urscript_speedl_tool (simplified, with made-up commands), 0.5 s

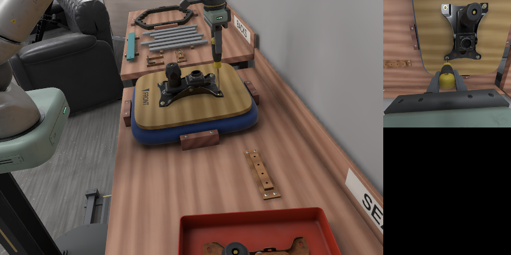R 39 369 941, 0 100 1, -18 -1 98, 31. Base. Camera 624, -7 58 81, 99 11 0

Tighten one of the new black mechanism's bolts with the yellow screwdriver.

speedl(in_tool([0.003, -0.005, 0.000, 0.00, 0.00, 2.25]), a=5)
rq_move(205)
set_base([0.000, 0.000, 0.000])
